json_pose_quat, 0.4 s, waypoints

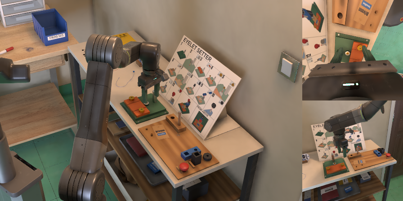R 624 167 109, 0 0 -100, -99 11 0, 60. Base. Camera -493 -709 1136, 63 50 -59, 62 -79 0
{"arm": {"position": [0.624, 0.167, 0.109], "rotation": [0.001, -0.667, 0.745, 0.000], "gripper": 0.060}, "base": [0.000, 0.000, 0.000]}

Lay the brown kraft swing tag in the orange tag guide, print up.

{"arm": {"position": [0.582, 0.094, 0.053], "rotation": [-0.002, -0.471, 0.882, 0.001]}}
